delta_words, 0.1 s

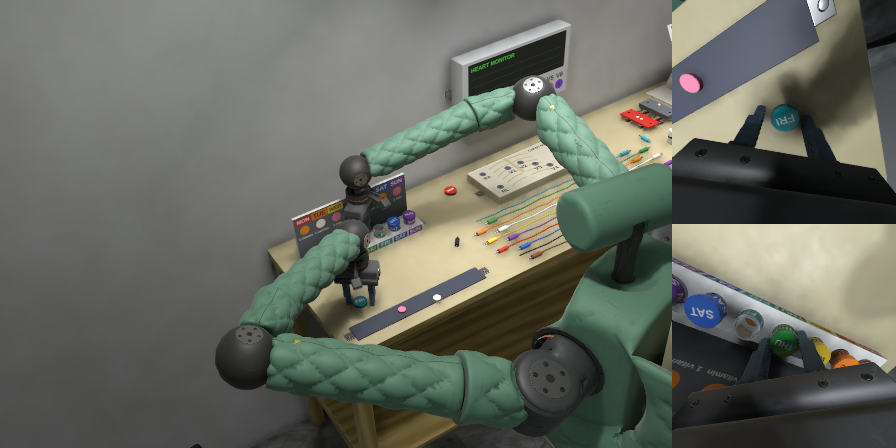R -72 1228 1549, 0 100 0, -40 0 -91, 37. L -91 1265 1323, 0 100 0, -98 0 21, 51. Base. Camera 1279, -7 61 79, 99 12 0

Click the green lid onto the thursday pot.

R down 1 away 1 tipaway 0 open 10 L right 0 close 25 B500500500
